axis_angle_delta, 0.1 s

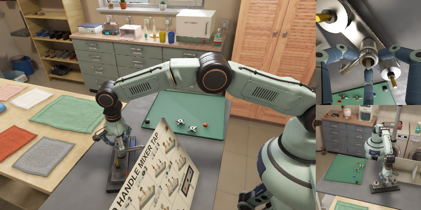R 650 199 110, 1 1 -100, 68 -73 0, 39, tips 0 -28 132, 24 13 133, -24 14 132. Base. Camera 262 685 738, 32 -75 -59, -93 -36 -5

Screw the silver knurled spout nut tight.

position: 0.0 0.0 0.0; rotation: 0.00 0.00 1.00 29.0; gripper: 3.9; thumb: 0.0 0.0 0.0; index: 0.1 0.0 0.0; middle: 0.0 0.0 0.0
